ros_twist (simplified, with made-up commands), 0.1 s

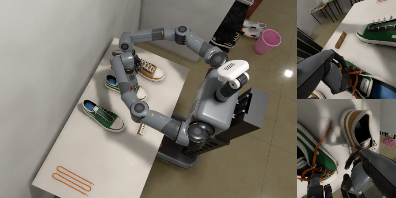R 505 -101 119, -59 69 -42, -18 -62 -77, 4, tips 17 32 108, 25 60 109, 6 44 75, -13 41 67. L 533 -16 95, 21 -5 -98, 80 -57 20, 0, tips 17 -39 108, 24 -49 108, 6 -45 64, -14 -42 56. Base. Camera 324 526 1452, 3 -35 -93, -92 -38 11

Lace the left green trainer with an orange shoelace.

right_twist: {linear: {x: 0.000, y: 0.000, z: 0.000}, angular: {x: 0.00, y: 0.00, z: 0.00}}
right_gripper: {position: 0.004}
right_thumb: {thumb_x: 0.000, thumb_y: 0.000, thumb_z: 0.000}
right_index: {index_x: 0.000, index_y: 0.000, index_z: 0.000}
right_middle: {middle_x: 0.000, middle_y: 0.000, middle_z: 0.000}
right_ring: {ring_x: 0.000, ring_y: 0.000, ring_z: 0.000}
left_twist: {linear: {x: 0.026, y: -0.007, z: 0.000}, angular: {x: -0.04, y: 0.20, z: 0.72}}
left_gripper: {position: 0.000}
left_thumb: {thumb_x: 0.000, thumb_y: 0.000, thumb_z: 0.000}
left_index: {index_x: 0.000, index_y: 0.000, index_z: 0.000}
left_middle: {middle_x: 0.000, middle_y: 0.000, middle_z: 0.000}
left_ring: {ring_x: 0.000, ring_y: 0.000, ring_z: 0.000}
cmd_vel: {linear: {x: 0.000, y: 0.000}, angular: {z: 0.00}}
